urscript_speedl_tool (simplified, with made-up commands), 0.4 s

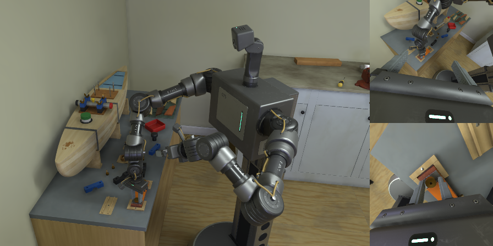R -197 1232 1273, 0 100 0, -84 0 54, 34. L -19 786 1080, -38 57 73, 89 3 45, 110. Base. Camera 1273, 2 52 85, 100 -4 0

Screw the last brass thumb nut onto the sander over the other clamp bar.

right: speedl(in_tool([0.001, 0.002, 0.001, 0.00, -0.01, -1.97]), a=5)
right: rq_move(176)
left: speedl(in_tool([0.000, 0.000, 0.000, 0.00, 0.00, 0.00]), a=5)
left: rq_move(0)
set_base([0.000, 0.000, 0.000])
